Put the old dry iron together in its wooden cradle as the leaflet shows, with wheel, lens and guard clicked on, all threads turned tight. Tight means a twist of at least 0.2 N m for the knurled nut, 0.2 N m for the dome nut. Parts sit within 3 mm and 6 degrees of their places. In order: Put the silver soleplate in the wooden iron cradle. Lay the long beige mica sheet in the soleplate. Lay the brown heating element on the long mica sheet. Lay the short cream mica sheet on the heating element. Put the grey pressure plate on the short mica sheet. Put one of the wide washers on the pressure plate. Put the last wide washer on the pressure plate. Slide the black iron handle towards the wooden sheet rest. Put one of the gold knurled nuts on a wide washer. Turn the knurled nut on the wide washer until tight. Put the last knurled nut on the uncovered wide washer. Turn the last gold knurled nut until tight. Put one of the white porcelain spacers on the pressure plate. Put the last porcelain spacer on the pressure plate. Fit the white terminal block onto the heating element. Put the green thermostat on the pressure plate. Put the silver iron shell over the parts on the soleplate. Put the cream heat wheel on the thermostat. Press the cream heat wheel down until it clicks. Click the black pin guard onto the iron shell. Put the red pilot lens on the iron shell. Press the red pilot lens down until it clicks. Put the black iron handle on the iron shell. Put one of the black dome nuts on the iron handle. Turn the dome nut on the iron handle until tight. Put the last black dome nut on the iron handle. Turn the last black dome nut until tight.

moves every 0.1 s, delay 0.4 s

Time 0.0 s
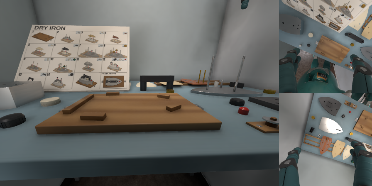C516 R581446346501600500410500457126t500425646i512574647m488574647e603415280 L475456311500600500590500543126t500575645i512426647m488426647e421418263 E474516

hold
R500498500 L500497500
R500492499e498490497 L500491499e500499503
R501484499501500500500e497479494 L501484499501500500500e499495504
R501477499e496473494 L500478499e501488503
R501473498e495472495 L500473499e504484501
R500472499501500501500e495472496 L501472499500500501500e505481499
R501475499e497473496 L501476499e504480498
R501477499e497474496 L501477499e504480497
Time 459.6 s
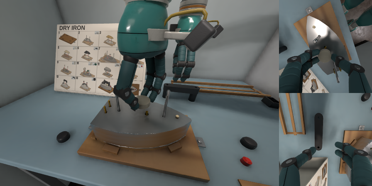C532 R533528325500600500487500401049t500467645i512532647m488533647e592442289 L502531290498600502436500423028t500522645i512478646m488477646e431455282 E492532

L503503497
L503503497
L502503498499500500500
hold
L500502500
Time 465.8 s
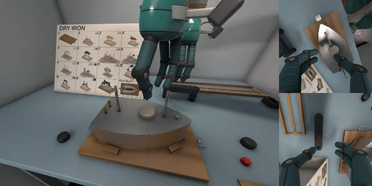C532 R533528325500600500487500401049t500467645i512532647m488533647e592443289 L510525294498600500436499423040t500530646i512473646m488472647e438452282 E492532

R520506517500497497500 L487486503500497500500
R528509524499496495500i500501500 L476486505500492500500
R533511530499495494500 L466489507500487499500
R536512533500494493500 L458493509500484499500
R537512534500494493500 L455496509500482500500
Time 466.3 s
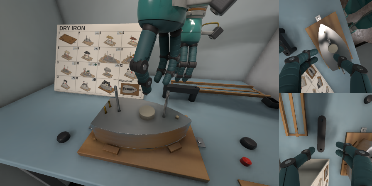C532 R537530329502600500489500401055t500463645i512536647m488535646e593444289 L507521294498600500437499422040t500530646i512473646m488472647e435450282 E492532

R537512533501494492500 L457496508500481500500e465494486
R537512533501494492500 L458496508500481500500e467493485
R536511532501494493500 L458496509500481500500
R532510528501495494500 L458497508499480500500
R526507524501496496500 L459495508500479500500
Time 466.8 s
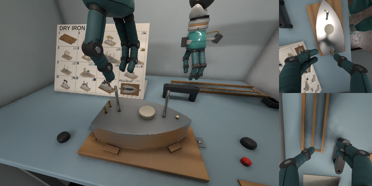C532 R558536347514599499500499400055t500463645i512536647m488535646e591451292 L485517299500600500464500407040t500530646i512473646m488472647e415447276 E492532

R517506516501498497500 L459496508500480500500
R510504509501499498500 L459496508500481500500
R505501505 L458496509500480501500e478496481
L457496509500480501500e480494480
L457496509500481500500
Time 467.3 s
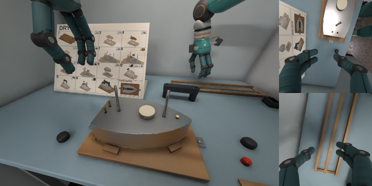C532 R573540360523597501508499400055t500463645i512536647m488535646e587459295 L463514303500600500501500400040t500530646i512473646m488472647e398445266 E492532

L458495509500483500500
L462497507500486500500
L469497506500489500500
L478498505500492500500
L487498503500495501500
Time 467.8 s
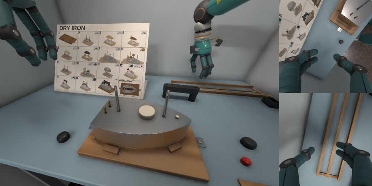C532 R575541362524597502508500400055t500463645i512536647m488535646e587460295 L439512309500600500536500407040t500530646i512473646m488472647e387444256 E492532

L494499501
hold
hold
L500500500
B500500499
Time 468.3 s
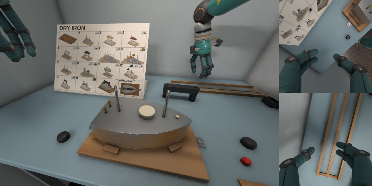C532 R575541362524597502508500400055t500463645i512536647m488535646e587460295 L429511311500600500549500413040t500530646i512473646m488472647e383444251 E492532

B500503492
B501507479
B503512464
B504517451
B504521440
B504523433
B505524430
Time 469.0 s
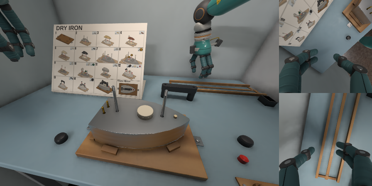C532 R574541362524597502508500400055t500463645i512536647m488535646e587460294 L429510311500600500548500412040t500530646i512473646m488472647e383444254 E492532

B505524430
B505523434
B504521440
B504517450
B503512462
